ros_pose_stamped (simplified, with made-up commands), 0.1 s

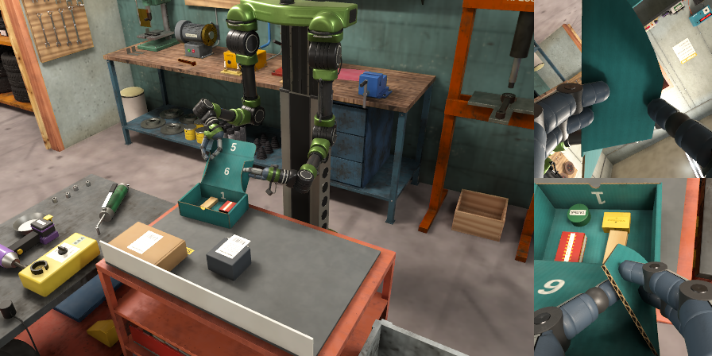R 480 -119 1015, 63 26 -73, 35 -94 -3, 0, tips 0 -5 143, 12 5 146, -12 19 148. L 462 89 999, 10 -98 -14, 77 -2 64, 36, tips 0 28 144, 12 -19 145, -12 -30 144. Base. Camera 1722 1178 1968, -67 -53 -52, -60 80 -4
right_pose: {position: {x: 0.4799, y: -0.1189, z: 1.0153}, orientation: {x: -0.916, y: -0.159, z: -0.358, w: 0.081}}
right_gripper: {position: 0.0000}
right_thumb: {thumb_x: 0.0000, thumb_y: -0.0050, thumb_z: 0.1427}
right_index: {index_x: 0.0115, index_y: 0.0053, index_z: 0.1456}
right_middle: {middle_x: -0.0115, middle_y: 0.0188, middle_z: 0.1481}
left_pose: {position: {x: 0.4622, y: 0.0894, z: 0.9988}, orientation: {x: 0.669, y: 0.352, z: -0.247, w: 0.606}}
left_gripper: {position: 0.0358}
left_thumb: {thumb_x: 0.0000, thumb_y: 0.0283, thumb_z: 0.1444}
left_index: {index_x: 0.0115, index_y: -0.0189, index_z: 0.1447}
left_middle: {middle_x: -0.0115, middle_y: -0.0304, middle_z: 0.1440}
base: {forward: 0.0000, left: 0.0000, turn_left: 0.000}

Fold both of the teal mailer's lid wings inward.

right_pose: {position: {x: 0.4784, y: -0.1129, z: 1.0152}, orientation: {x: -0.916, y: -0.156, z: -0.358, w: 0.093}}
right_thumb: {thumb_x: 0.0000, thumb_y: 0.0100, thumb_z: 0.1334}
right_index: {index_x: 0.0115, index_y: -0.0086, index_z: 0.1386}
right_middle: {middle_x: -0.0115, middle_y: -0.0095, middle_z: 0.1378}
left_pose: {position: {x: 0.4610, y: 0.0812, z: 0.9963}, orientation: {x: 0.664, y: 0.358, z: -0.238, w: 0.612}}
left_gripper: {position: 0.0204}
left_thumb: {thumb_x: 0.0000, thumb_y: 0.0143, thumb_z: 0.1404}
left_index: {index_x: 0.0115, index_y: -0.0159, index_z: 0.1437}
left_middle: {middle_x: -0.0115, middle_y: -0.0154, middle_z: 0.1430}
